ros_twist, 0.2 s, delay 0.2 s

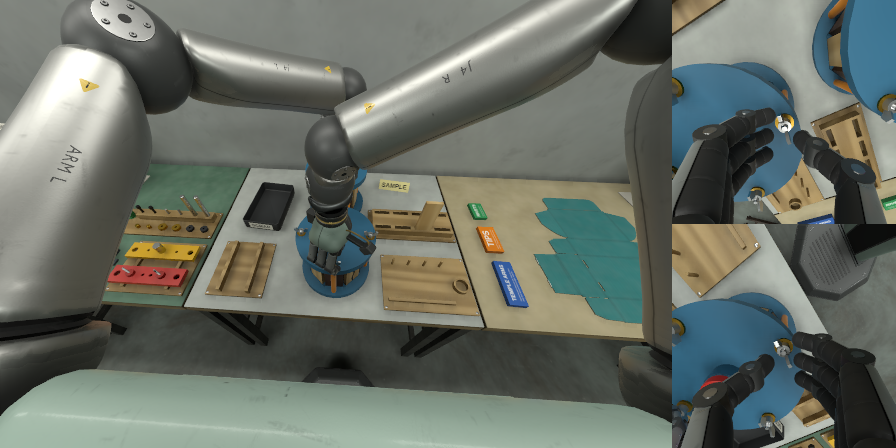R 402 26 219, 0 -1 -100, -86 50 -1, 19, tips 0 -19 145, 23 17 146, 0 17 146, -23 17 146. L 595 24 217, 0 0 -100, 86 -52 0, 19, tips 0 19 145, 23 -17 146, 0 -18 147, -23 -17 146. Base. Camera 132 5 680, 63 3 -78, 5 -100 0

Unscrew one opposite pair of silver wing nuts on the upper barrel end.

right_twist: {linear: {x: 0.002, y: 0.002, z: 0.003}, angular: {x: 0.01, y: -0.04, z: -2.21}}
right_gripper: {position: 0.019}
right_thumb: {thumb_x: 0.000, thumb_y: 0.000, thumb_z: 0.000}
right_index: {index_x: 0.000, index_y: 0.000, index_z: 0.000}
right_middle: {middle_x: 0.000, middle_y: 0.000, middle_z: 0.000}
right_ring: {ring_x: 0.000, ring_y: 0.000, ring_z: 0.000}
left_twist: {linear: {x: 0.002, y: 0.000, z: -0.004}, angular: {x: 0.02, y: -0.01, z: -2.21}}
left_gripper: {position: 0.019}
left_thumb: {thumb_x: 0.000, thumb_y: 0.000, thumb_z: 0.000}
left_index: {index_x: 0.000, index_y: 0.000, index_z: 0.000}
left_middle: {middle_x: 0.000, middle_y: 0.000, middle_z: 0.000}
left_ring: {ring_x: 0.000, ring_y: 0.000, ring_z: 0.000}
cmd_vel: {linear: {x: 0.000, y: 0.000}, angular: {z: 0.00}}
